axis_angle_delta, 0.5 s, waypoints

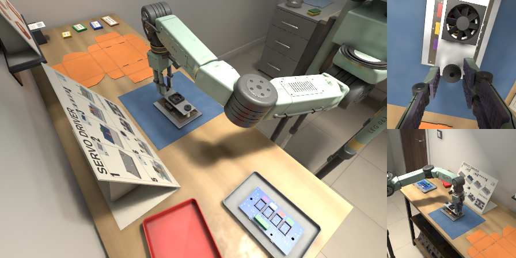R 598 -436 84, 0 0 -100, 97 26 0, 33. Base. Camera 870 101 564, -38 -50 -78, -80 60 1

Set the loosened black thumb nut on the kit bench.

position: 0.0 0.0 0.0; rotation: 0.00 0.00 1.00 6.9; gripper: 2.1
